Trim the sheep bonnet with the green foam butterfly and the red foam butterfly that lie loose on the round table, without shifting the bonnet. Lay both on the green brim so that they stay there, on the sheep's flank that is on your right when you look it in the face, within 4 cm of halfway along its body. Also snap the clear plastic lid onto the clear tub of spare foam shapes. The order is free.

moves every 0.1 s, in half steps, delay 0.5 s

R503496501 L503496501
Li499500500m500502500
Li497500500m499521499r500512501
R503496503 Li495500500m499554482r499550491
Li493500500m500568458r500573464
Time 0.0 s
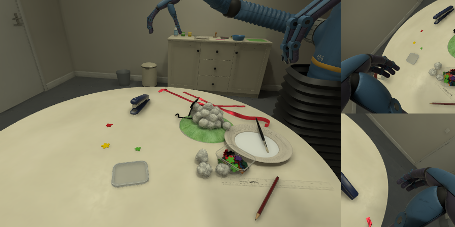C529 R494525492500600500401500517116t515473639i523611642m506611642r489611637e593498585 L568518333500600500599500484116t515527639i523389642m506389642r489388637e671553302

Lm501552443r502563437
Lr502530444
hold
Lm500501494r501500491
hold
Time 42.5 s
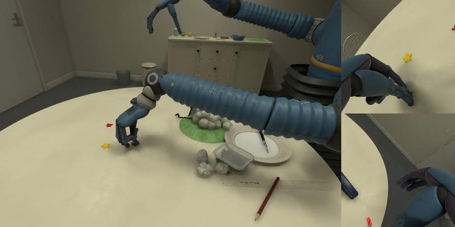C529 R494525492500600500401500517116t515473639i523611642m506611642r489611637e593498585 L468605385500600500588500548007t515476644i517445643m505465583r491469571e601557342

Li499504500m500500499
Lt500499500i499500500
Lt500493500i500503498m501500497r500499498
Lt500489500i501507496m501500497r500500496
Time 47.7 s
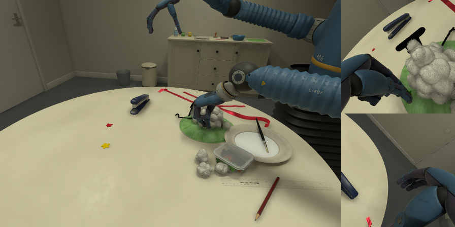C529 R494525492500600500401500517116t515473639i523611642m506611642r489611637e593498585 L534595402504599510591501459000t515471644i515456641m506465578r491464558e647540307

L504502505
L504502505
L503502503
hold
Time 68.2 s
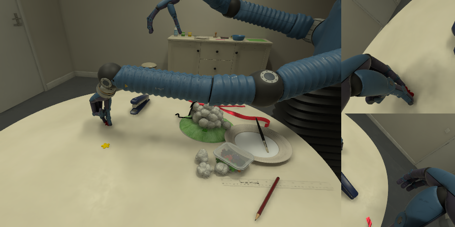C529 R494525492500600500401500517116t515473639i523611642m506611642r489611637e593498585 L436605421503600497579496439007t516475644i515441643m506465582r491468570e573553389

Li499505500
Li500501499
Lt499495499i501504497m501501498r500500499
Lt499490499i501508496m501500496r500500496
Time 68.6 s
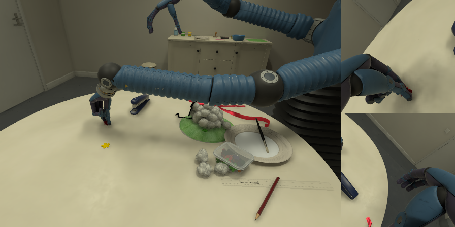C529 R494525492500600500401500517116t515473639i523611642m506611642r489611637e593498585 L436605421503600497579496439000t517466644i515445643m506465582r491468570e573553389

Lt499488499i501510496
Lt499489499m500500496r500500496
Li502511496m500500496r500499496
hold
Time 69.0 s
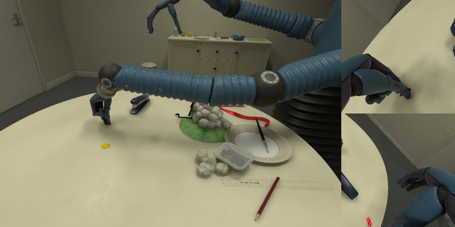C529 R494525492500600500401500517116t515473639i523611642m506611642r489611637e593497585 L436605421503600497579496439000t516464643i515448643m506465582r491468570e573553389

Lm500500496r500499497
L504486501r500499497
L506476500
L513464494m500500496r500499497e499484496
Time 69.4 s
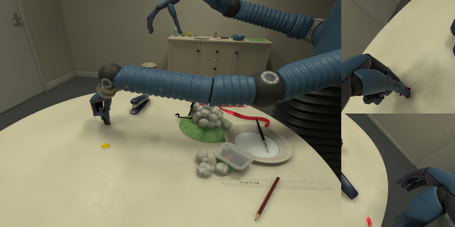C529 R494525492500600500401500517116t515473639i523611642m506611642r489611637e593498585 L436605421503600497579496439000t516461643i515448642m507464580r491468566e573553389

L523452488
L543440477502500499500r500499498
L562436471503502497500
L582448467505504496500m500500496r500498499
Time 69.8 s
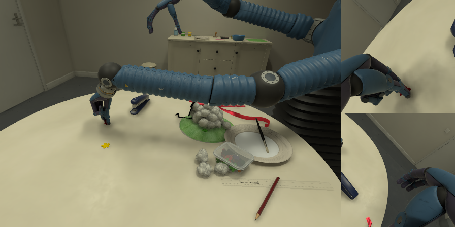C529 R494525492500600500401500517116t515473639i523611642m506611642r489611637e593498585 L436604421503600497579496439000t516461643i515448642m506464579r491467561e573553388

L599468469507508496500e557518403
L608484471509508495500e563520404
L611486472508508493500e566520411
L611488472510508492500e566518419
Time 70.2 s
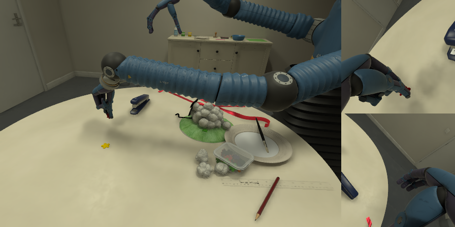C529 R494525492500600500401500517116t515473639i523611642m506611642r489611637e593497585 L443595417503600497579496439000t516461643i515448642m506464578r491466559e576551379

L611490472510508492500e567514423
L608488471510508492500e569506429
L611490472508510493500e570504433
L609488473508510493500e573496434
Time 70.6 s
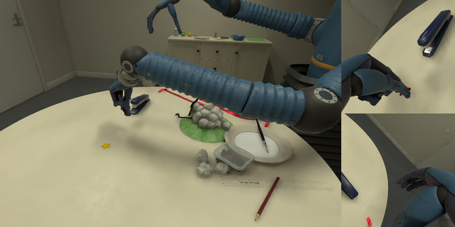C529 R494525492500600500401500517116t515473639i523611642m506611642r489612637e593497585 L463589411505600502576497435000t516461643i515448642m506464578r491464558e589553356

L609490473510508492500
L600494478510508492500
L590498485508508493500
L573504497
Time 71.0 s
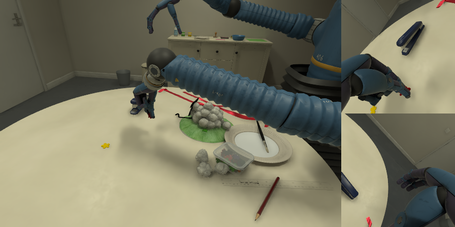C529 R494525492500600500401500517116t515473639i523611642m506611642r489611637e593498585 L487588405509599507572498431000t516461643i515448642m506464577r491464558e605555337

L554508505503502497500
L542512513
L537514515
L532516521
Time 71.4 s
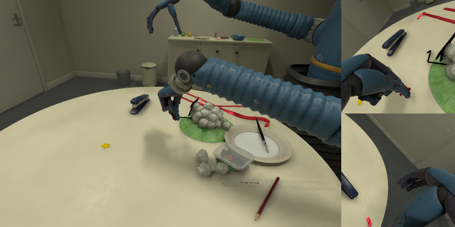C529 R494525492500600500401500517116t515473639i523611642m506611642r489611637e593498585 L508586400513598512567500426000t516461643i515448642m506464577r491464558e622553323

L530518522502500499500
L528518522
L526514521
L518510515
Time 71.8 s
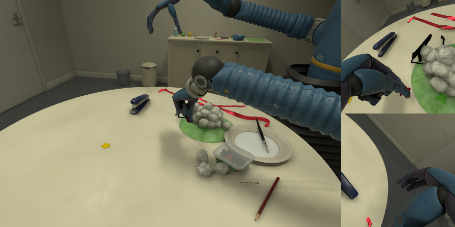C529 R494525492500600500401500517116t515473639i523611642m506611642r489611637e593498585 L520589401515598513566500425000t516461643i515448642m506464577r491464558e631551316

L509502508
hold
hold
hold
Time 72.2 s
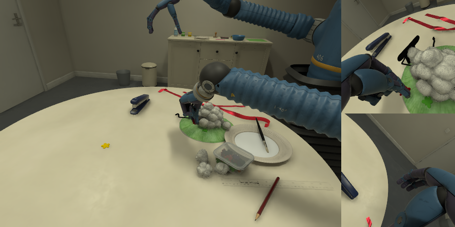C529 R494525492500600500401500517116t515473639i523611642m506611642r489611637e593498585 L526594405515598514566500425000t516461643i515448642m506464577r491464558e635551315

hold
hold
L501496502
hold
L501496502
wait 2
L504502505
L504508507498500501500
L505512509
